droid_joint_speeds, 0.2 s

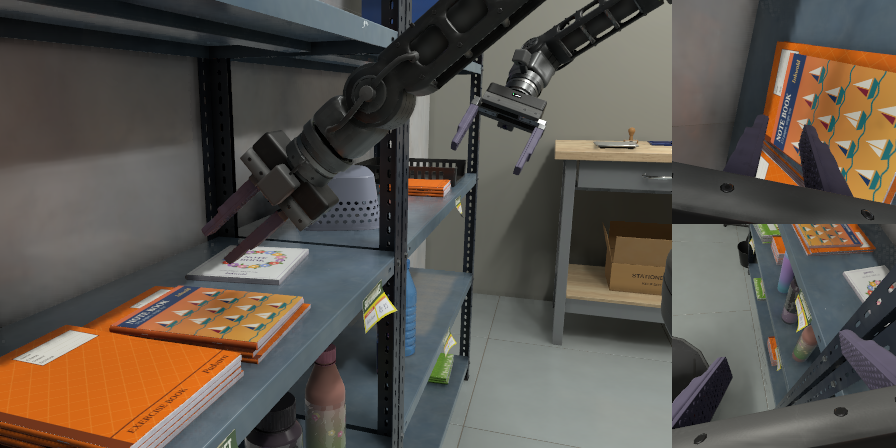R joints 10 -1 -16 114 32 66 42, 452 -240 187, 28 68 -67, 94 -6 34, 110. L joints -29 33 -37 101 -9 2 98, 717 238 117, 75 4 -66, -66 -4 -75, 34. Torso joints 514. Camera 342 850 291, 34 -92 -21, -94 -35 -1

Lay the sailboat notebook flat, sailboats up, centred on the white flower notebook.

[0.00, 0.00, 0.00, 0.00, 0.00, 0.00, 0.00, 0.00, 0.19, 0.16, 0.16, -0.16, 0.02, -0.03, -0.02, 0.70, 0.000]
